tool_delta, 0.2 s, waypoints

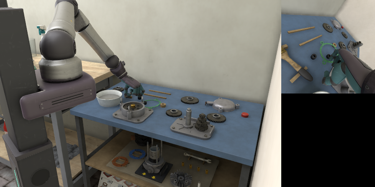R -45 536 1243, 0 100 0, 97 0 -22, 23, tips 16 21 107, 17 73 108, 7 44 74, -10 40 66, -21 39 60. Base. Camera 572, -1 38 92, 100 1 0

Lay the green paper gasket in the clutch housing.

R500501509500500500501t500500500i500500500m500500500r500500500l501500500
